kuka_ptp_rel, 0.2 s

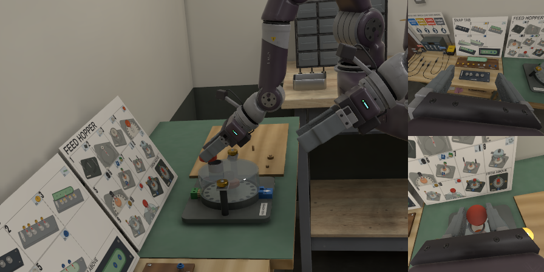R joints -19 18 65 88 -136 44 -8, 497 -153 144, 73 -26 -63, -34 -94 0, 46. L joints 52 -5 39 123 102 52 12, 400 349 338, 85 -15 -50, -29 -93 -23, 94. Torso joints 788. Base. Camera 699 1215 678, -13 -93 -33, -98 18 -10

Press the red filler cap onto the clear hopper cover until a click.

R: PTP_REL {A1 -1.86, A2 -0.16, A3 0.78, A4 0.64, A5 1.14, A6 1.06, A7 1.00}
R: GRIP(35.5)
L: PTP_REL {A1 -0.09, A2 -0.01, A3 0.00, A4 -0.01, A5 0.07, A6 -0.06, A7 0.00}
